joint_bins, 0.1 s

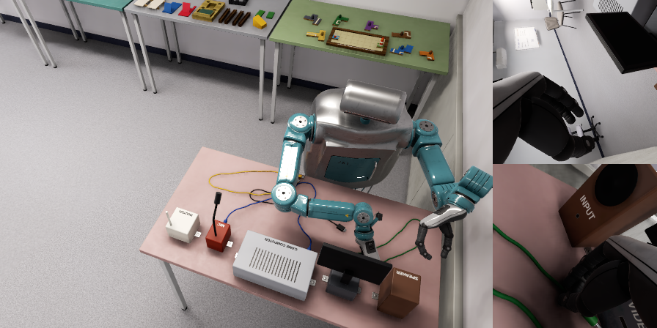R joints 90 14 -81 98 42 -82 60, 570 21 16, 3 -6 -100, 93 36 0, 9, tips 15 34 125, 21 58 126, 4 59 126. L joints 101 5 -15 76 45 -97 -65, 686 110 373, 76 7 -65, -9 100 0, 30, tips 15 -24 124, 21 -69 126, 4 -69 125. Torso joints 164. Base. Camera 1155 -357 1286, -63 -6 -77, -8 100 -1

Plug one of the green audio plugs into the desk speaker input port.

128 128 128 128 128 128 128 0 128 129 128 128 126 128 128 126 128 128 128 128 128 128 128 128 80 128 128 128 128 128 128 128 128 128 128 128 128 128
